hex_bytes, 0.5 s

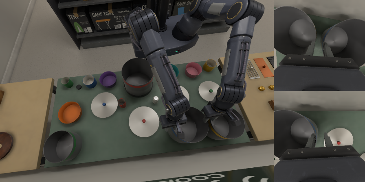R 144 679 85, 6 97 -25, -98 0 -21, 31. L 346 679 127, 4 97 -26, -98 -1 -20, 32. Base. Camera 831, -4 92 40, 100 4 0

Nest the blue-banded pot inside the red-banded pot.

7FB81F7F080F81A7F6BA27FA7F77F4800800800B93800800800
